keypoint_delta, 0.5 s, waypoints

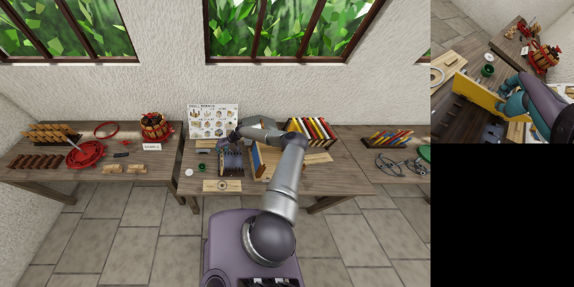R 47 854 585, 0 100 0, -100 0 0, 14, tips 15 32 125, 24 60 126, 7 60 126, -10 41 66, -21 39 60. Base. Head 0 52. Camera 1759, 0 79 61, 100 0 0

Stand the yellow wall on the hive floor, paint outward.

R501475500486501500513501500t502521493i498492496m499493496r500500495l501501496 B500500500
